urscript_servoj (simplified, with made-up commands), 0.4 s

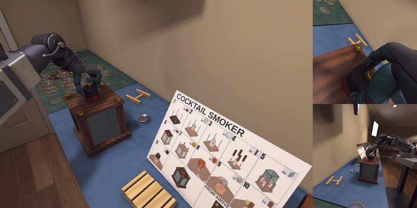R joints -23 102 36 -8 -65 14, 623 230 1110, 0 0 -100, 99 17 0, 57, tips 16 10 122, 24 83 123, 6 83 123, -8 29 65, -17 31 57. Torso joints 706. Base. Camera 293 -368 1457, 65 52 -56, 61 -79 -2
servoj([-0.3943, 1.7739, 0.036, -0.1436, -1.1407, 0.2395])
rq_move(98)
set_thumb([0.016, 0.010, 0.122])
set_index([0.024, 0.083, 0.123])
set_middle([0.006, 0.083, 0.123])
set_ring([-0.008, 0.029, 0.065])
set_little([-0.017, 0.031, 0.057])
set_torso([0.706])
set_base([0.000, 0.000, 0.0000])

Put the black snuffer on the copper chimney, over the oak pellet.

rq_move(54)
set_thumb([0.015, 0.003, 0.122])
set_index([0.024, 0.092, 0.122])
set_middle([0.006, 0.092, 0.123])
set_ring([-0.009, 0.031, 0.076])
set_little([-0.017, 0.031, 0.065])
